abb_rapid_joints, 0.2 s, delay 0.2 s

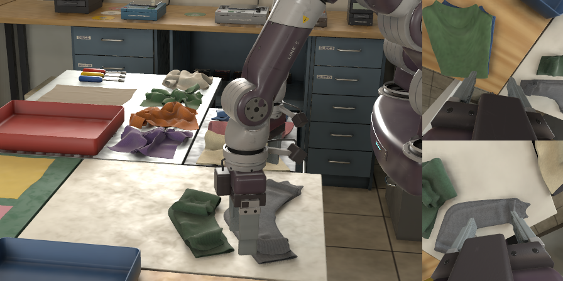R joints -17 36 10 121 -7 12 49, 377 -96 883, 2 -2 -100, -42 -91 1, 78. L joints 27 33 4 114 0 29 -12, 393 359 942, 0 0 -100, 26 -96 0, 70. Torso joints 725. Base. Camera 336 1318 1456, 11 -93 -34, -99 -12 2
T_ROB_R: MoveAbsJ [-17.4,35.7,10.0,121.3,-7.3,12.0,49.4], vmax, fine, tool0;
T_ROB_R: g_MoveTo 78.2;
T_ROB_L: MoveAbsJ [27.1,33.2,4.1,113.6,0.2,29.2,-11.9], vmax, fine, tool0;
T_ROB_L: g_MoveTo 70.2;
Set_torso [725.1];
Set_base [0.0,0.0,0.0];

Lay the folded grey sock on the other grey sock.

T_ROB_R: MoveAbsJ [-9.7,27.7,27.9,120.0,27.6,3.2,10.4], vmax, fine, tool0;
T_ROB_R: g_MoveTo 82.2;
T_ROB_L: MoveAbsJ [27.1,35.6,-1.7,116.9,0.1,29.2,-11.8], vmax, fine, tool0;
Set_torso [722.1];
Set_base [0.2,0.2,0.0];
